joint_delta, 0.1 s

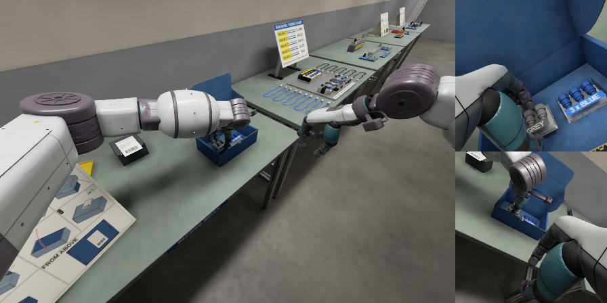R joints 110 76 -84 126 81 -56 15, 604 -268 210, -1 0 -100, 80 60 -1, 16, tips 21 33 153, 23 83 155, 9 55 93. L joints 107 21 -100 88 50 -93 115, 812 32 44, 0 0 -100, -72 -70 0, 46, tips 21 -23 153, 30 -89 155, 6 -90 154. Torso joints 471. Base. Camera 203 -1 585, 71 0 -70, 0 -100 0

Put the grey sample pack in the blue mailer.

R499500499500500501499499t500500500i500500500m500500499 L490499497495490508505485t500493499i500505499m500503499 T501 B500500500
